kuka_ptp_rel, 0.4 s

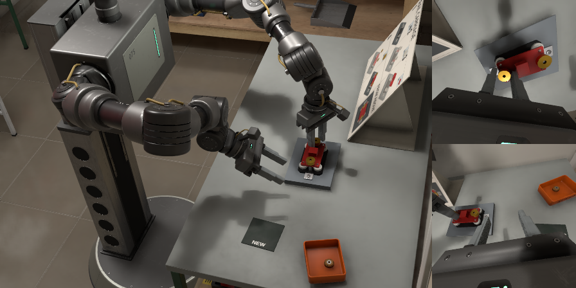R joints 110 27 -124 130 -56 -55 -6, 572 -170 120, 79 14 -59, 18 -98 1, 60. L joints 101 -9 -118 53 -72 27 -60, 623 23 65, 1 0 -100, -54 -84 0, 30. Torso joints 688. Base. Camera 909 -1240 1268, -32 66 -68, 93 34 -10

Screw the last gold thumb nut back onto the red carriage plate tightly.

R: PTP_REL {A1 -0.13, A2 0.05, A3 0.03, A4 -0.10, A5 0.12, A6 -0.03, A7 -0.22}
L: PTP_REL {A1 -0.10, A2 0.03, A3 -0.05, A4 -0.04, A5 0.01, A6 0.00, A7 46.45}
